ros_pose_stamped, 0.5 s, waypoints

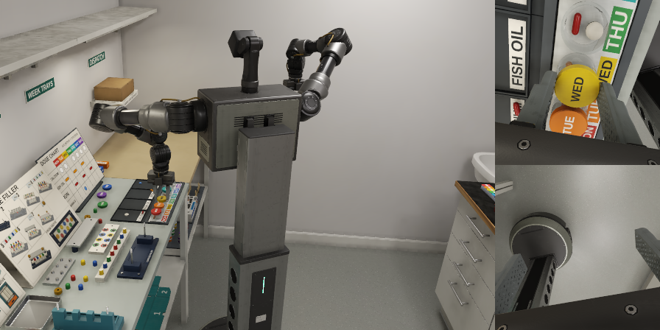R 484 -446 1287, 0 0 -100, 0 -100 0, 110. L 327 277 955, 0 0 -100, -50 -87 0, 42. Base. Camera -1455 694 1932, 83 -39 -41, -40 -91 5
right_pose: {position: {x: 0.4844, y: -0.4461, z: 1.2874}, orientation: {x: 1.000, y: 0.000, z: 0.000, w: 0.000}}
right_gripper: {position: 0.1100}
left_pose: {position: {x: 0.3271, y: 0.2768, z: 0.9547}, orientation: {x: 0.966, y: -0.259, z: 0.001, w: 0.002}}
left_gripper: {position: 0.0422}
base: {forward: 0.0000, left: 0.0000, turn_left: 0.000}

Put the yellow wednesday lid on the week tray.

right_pose: {position: {x: 0.4843, y: -0.4462, z: 1.2874}, orientation: {x: 1.000, y: 0.000, z: 0.000, w: 0.000}}
left_pose: {position: {x: 0.3279, y: 0.2773, z: 0.9489}, orientation: {x: 0.966, y: -0.259, z: 0.002, w: 0.002}}
left_gripper: {position: 0.0321}
